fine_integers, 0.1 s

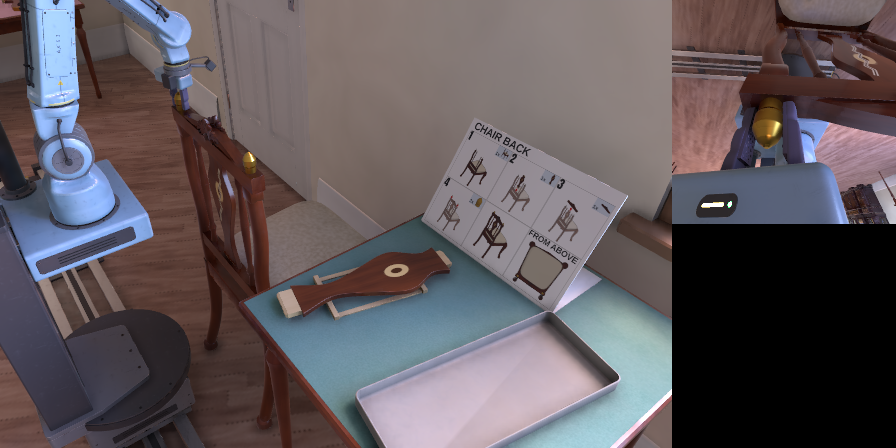R 383 65 979, -1 -1 -100, 29 -96 0, 28. Base. Camera -68 -1270 1645, 45 64 -62, 81 -58 0
38336,6529,97882,31038,4594,-133,2822,0,0,0

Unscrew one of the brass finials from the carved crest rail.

38801,6821,97782,29695,10264,-227,0,-1,5,1
